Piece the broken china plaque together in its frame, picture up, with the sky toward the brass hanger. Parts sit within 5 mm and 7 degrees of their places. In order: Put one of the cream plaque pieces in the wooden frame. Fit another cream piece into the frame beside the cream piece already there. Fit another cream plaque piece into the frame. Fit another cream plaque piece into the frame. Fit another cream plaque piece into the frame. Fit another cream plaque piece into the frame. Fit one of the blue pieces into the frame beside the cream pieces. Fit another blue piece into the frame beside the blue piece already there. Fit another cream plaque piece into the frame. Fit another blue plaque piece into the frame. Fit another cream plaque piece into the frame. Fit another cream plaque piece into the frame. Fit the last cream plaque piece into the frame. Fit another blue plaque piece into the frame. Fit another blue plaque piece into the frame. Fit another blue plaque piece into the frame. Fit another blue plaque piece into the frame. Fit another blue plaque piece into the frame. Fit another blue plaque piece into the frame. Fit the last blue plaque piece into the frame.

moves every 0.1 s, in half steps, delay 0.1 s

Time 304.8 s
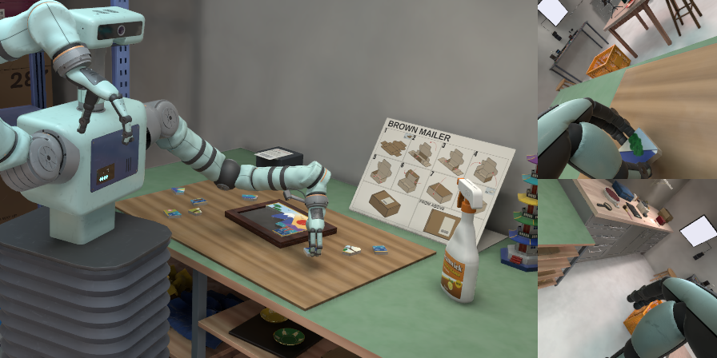C519 R437583556500600500590500456081t513490603i518589604m503590605e351570580 L542702713500600500494500600031t513482604i518438605m504439605e480668769

L485494542502538500500
L485494542502538500500
L485494542500538502500e509484504
L485494544500538502500
L485494542502538500500
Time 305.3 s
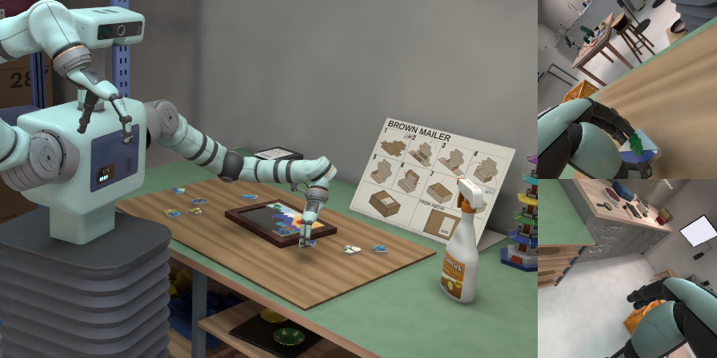C519 R437583556500600500590500456081t513490603i518589604m503590605e350569580 L539701725500600499530501595031t513482604i518438605m504439605e482664772

L485494542502538500500
L485494542500538500500
L485494542500536500500
L485496542502536500500
L485496544502538500500
